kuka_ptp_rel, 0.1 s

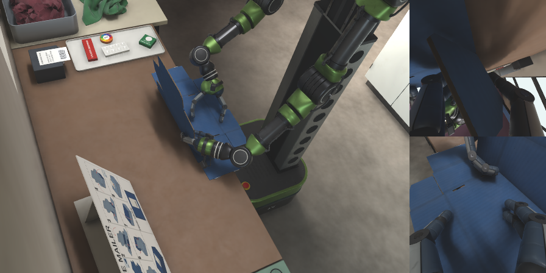R joints -13 -4 72 57 -83 5, 413 26 22, 39 64 -66, 88 -47 7, 94, tips 0 -56 145, 12 55 147, -12 53 146. L joints 11 7 49 103 -58 105, 519 96 37, 15 -84 -51, 92 -8 39, 34, tips 0 27 146, 12 -24 147, -12 -24 147. Torso joints 772. Base. Camera 967 818 1223, -34 -48 -81, -90 41 14

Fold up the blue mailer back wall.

R: PTP_REL {A1 0.03, A2 0.06, A3 -0.07, A4 0.00, A5 -0.03, A6 -0.01}
R: GRIP(96.6)
L: PTP_REL {A1 -0.04, A2 0.85, A3 -2.01, A4 0.66, A5 -0.25, A6 -1.28}
L: GRIP(19.5)
